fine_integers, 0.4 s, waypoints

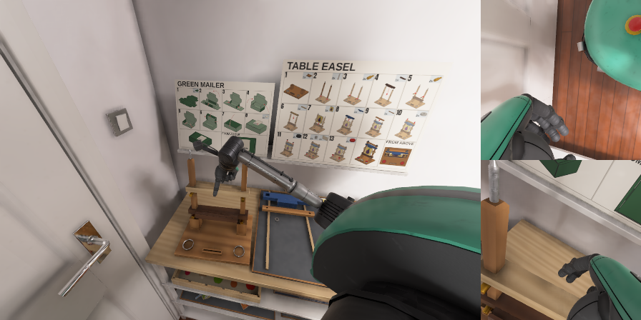R 518 -269 1033, 4 31 -95, 73 -65 -18, 89, tips 15 -6 125, 24 99 126, 6 99 126, -10 41 65, -21 39 59. L 4 360 482, -68 16 -72, -73 -9 67, 25, tips 15 -27 124, 21 -67 126, 4 -66 125, -12 -68 122, -27 -70 109. Base. Head -36 31. Camera 84 -53 1451, 68 -50 -53, -59 -81 1
51774,-26859,103279,-26242,-11394,-2331,8915,1453,-552,12460,2388,9870,12552,639,9857,12553,-966,4076,6543,-2134,3916,5936,408,35997,48213,18649,-18127,-9091,2498,1525,-2665,12426,2091,-6679,12568,416,-6648,12486,-1238,-6758,12165,-2737,-6962,10904,0,0,0,-6268,5417

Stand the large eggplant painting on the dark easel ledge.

45803,-24944,107194,-26221,-11394,-2313,9007,1463,-596,12459,2380,9889,12554,634,9924,12547,-967,4079,6559,-2113,3917,5938,396,36008,48220,18651,-18130,-9088,2518,1535,-2644,12429,2090,-6667,12488,415,-6578,12491,-1240,-6753,12168,-2733,-7020,10923,-4,2,0,-6254,5422
